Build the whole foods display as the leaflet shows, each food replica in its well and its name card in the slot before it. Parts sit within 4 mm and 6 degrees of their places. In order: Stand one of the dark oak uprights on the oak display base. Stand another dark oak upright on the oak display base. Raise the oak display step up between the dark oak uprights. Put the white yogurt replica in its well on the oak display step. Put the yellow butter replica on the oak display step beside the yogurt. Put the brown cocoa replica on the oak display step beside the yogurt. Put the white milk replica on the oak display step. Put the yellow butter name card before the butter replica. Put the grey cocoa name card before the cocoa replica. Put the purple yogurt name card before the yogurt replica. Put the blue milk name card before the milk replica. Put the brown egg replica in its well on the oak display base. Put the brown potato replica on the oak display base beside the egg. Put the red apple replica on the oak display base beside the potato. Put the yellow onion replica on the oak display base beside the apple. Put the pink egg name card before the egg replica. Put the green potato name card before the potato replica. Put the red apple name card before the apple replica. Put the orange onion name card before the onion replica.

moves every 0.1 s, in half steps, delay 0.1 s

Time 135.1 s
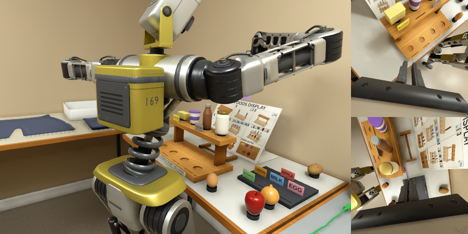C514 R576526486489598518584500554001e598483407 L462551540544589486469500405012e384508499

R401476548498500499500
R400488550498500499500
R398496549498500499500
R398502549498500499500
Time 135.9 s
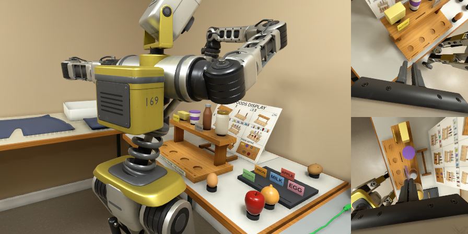C514 R533522506491599514585500553001e575475437 L462551540544588486469500405012e384508499

R432576532498500499500
R461594519
R482606508
R497610501500500500500
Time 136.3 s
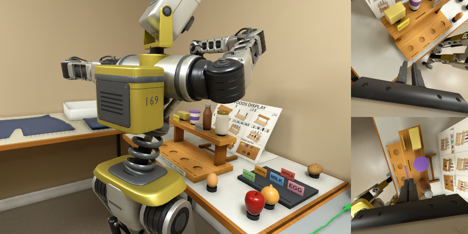C514 R519537513492599512585500553001e564481447 L462551540544588486469500405012e384508499

R500608500
R500594500
R501574498
R501540498
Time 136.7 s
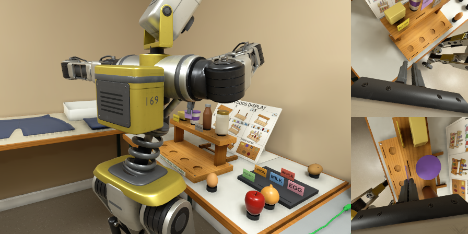C514 R519560513492599512585501553001e565492450 L462551540544588486469500405012e384508499

R500512500
hold
hold
hold
R503506499499498497500
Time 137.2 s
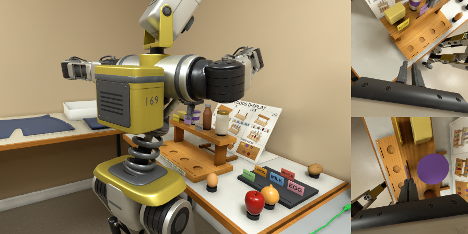C514 R519565513492599512585500553001e566494451 L462551540544588486469500405012e384508499

R504512500
R504512500
R502508501
R499504504
